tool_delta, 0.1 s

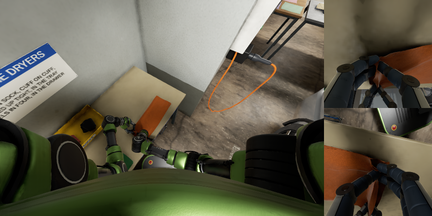R -143 935 206, -11 99 7, -31 3 -95, 0, tips 0 -5 145, 12 6 147, -12 5 147. L -235 934 273, 31 93 -20, 65 -6 76, 0, tips 0 5 145, 12 -6 147, -12 -6 145. Base. Head 0 63. Camera 1784, 0 89 45, 100 0 0

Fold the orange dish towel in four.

R501501501499503500500t500522487i500481491m500481490 L501500498500498500500t500477486i500520490m500516492 B500500500 E500500
